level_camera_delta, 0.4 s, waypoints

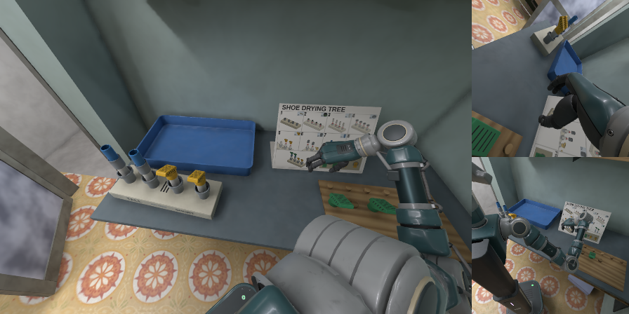R 303 481 371, -5 97 22, -99 -7 9, 61, tips 15 9 124, 23 85 125, 6 84 125, -10 40 66, -21 40 59. Base. Head -37 48. Camera 1476, 0 75 67, 100 0 0

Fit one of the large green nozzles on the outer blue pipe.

R581530453499495495500t499500500i500500500m500500500r500500500l500500500 B500500500
